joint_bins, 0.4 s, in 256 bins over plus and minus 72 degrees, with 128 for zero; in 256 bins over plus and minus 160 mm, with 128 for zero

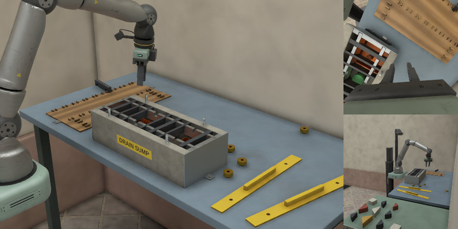R joints 6 20 -4 93 6 72 41, 534 -60 156, -6 8 -99, 79 61 0, 33. Torso joints 396. Base. Camera -527 -1312 777, 63 65 -42, 72 -70 -2

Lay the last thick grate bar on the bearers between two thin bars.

112 131 133 123 126 124 174 78 129 128 128 128
